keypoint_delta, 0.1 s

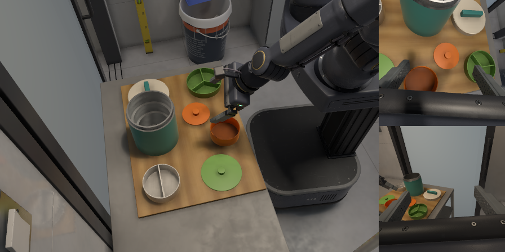R 135 564 1092, -79 11 -60, -60 0 80, 110. L 29 749 596, -55 81 21, 2 -24 97, 110. Base. Camera 1685, -5 83 56, 100 6 0

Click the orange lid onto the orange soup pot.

R500500500500500500500500500 L482517528490519470529501469 B500500500
